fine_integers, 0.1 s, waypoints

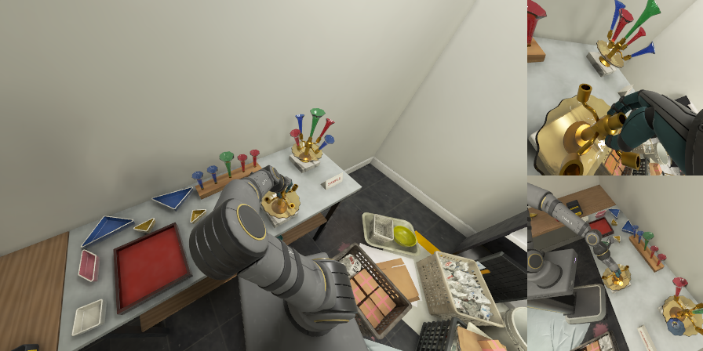R 446 -1 152, 0 0 -100, 49 -87 0, 26, tips 4 21 103, 22 59 105, 7 60 105. Camera 37 182 768, 63 -16 -76, -21 -98 3
44551,-106,15202,30353,7953,-4,2626,358,2062,10308,2223,5854,10489,660,6041,10483

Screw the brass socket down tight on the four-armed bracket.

44548,-110,15282,30339,7931,-24,4212,858,1062,10408,2123,6854,10489,560,6841,10483
